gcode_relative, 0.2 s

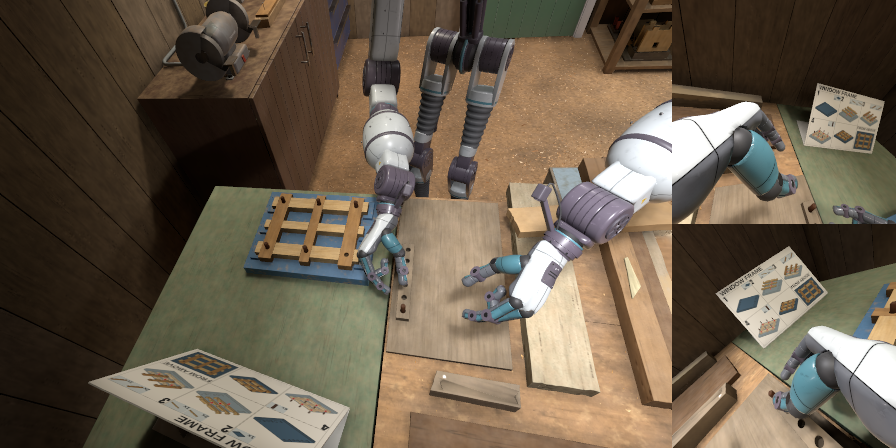R 769 170 87, 44 73 -52, 81 -57 -10, 12, tips 21 36 153, 23 81 155, 9 55 93. L 783 349 222, 28 -68 -67, -92 -39 2, 28, tips 22 -24 153, 22 -92 155, 9 -55 93. Camera 1134 376 892, -44 -42 -79, -55 82 -13

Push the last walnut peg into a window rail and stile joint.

T1 G91 G1 X6.1 Y8.3 Z-16.7 A0.1 B-0.1 C-0.6 S11.8
T2 G91 G1 X0.0 Y0.0 Z0.0 A0.0 B0.0 C0.0 S28.5
